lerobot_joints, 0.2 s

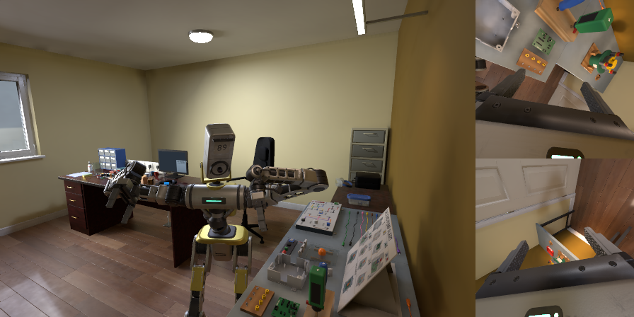R joints 135 80 -92 130 84 -84 -39, 411 -300 327, 78 0 -62, -62 0 -78, 110. L joints 138 60 -100 130 96 -96 -23, 375 238 271, 50 16 -85, 87 -4 50, 110. Torso joints 320. Base. Camera 1213 245 671, -98 -11 -17, -11 99 -2
{"right_j1.pos": 134.9, "right_j2.pos": 79.6, "right_j3.pos": -92.1, "right_j4.pos": 130.5, "right_j5.pos": 83.7, "right_j6.pos": -84.2, "right_j7.pos": -38.9, "right_grip.pos": 100, "left_j1.pos": 137.5, "left_j2.pos": 59.7, "left_j3.pos": -100.1, "left_j4.pos": 130.4, "left_j5.pos": 96.5, "left_j6.pos": -96.4, "left_j7.pos": -22.9, "left_grip.pos": 100, "t1.pos": 320.3, "forward.pos": 0.0, "left.pos": 0.0, "turn_left.pos": 0.0}

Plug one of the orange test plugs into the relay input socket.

{"right_j1.pos": 134.9, "right_j2.pos": 79.6, "right_j3.pos": -92.1, "right_j4.pos": 130.6, "right_j5.pos": 83.7, "right_j6.pos": -84.2, "right_j7.pos": -38.9, "right_grip.pos": 100, "left_j1.pos": 137.6, "left_j2.pos": 59.7, "left_j3.pos": -100.1, "left_j4.pos": 130.5, "left_j5.pos": 96.5, "left_j6.pos": -96.5, "left_j7.pos": -22.8, "left_grip.pos": 100, "t1.pos": 320.3, "forward.pos": 48.7, "left.pos": 0.0, "turn_left.pos": 0.0}
